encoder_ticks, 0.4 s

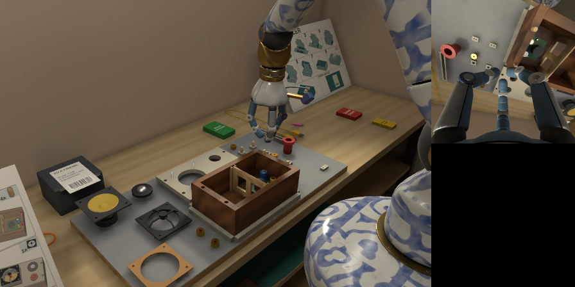R joints 6 31 -13 107 11 43 -105, 493 -122 141, 1 1 -100, 17 99 1, 15, tips 0 -15 146, 14 7 146, -13 7 146. Torso joints 593. Base. Camera -30 545 584, 64 -60 -49, -68 -73 0
2113,2399,1900,3267,2170,2533,854,15,0,-15,146,14,7,146,-13,7,146,593,0,0,2048

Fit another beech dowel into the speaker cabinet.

2128,2559,1894,3016,2192,2629,856,15,0,-15,146,14,8,146,-13,7,146,592,0,0,2048
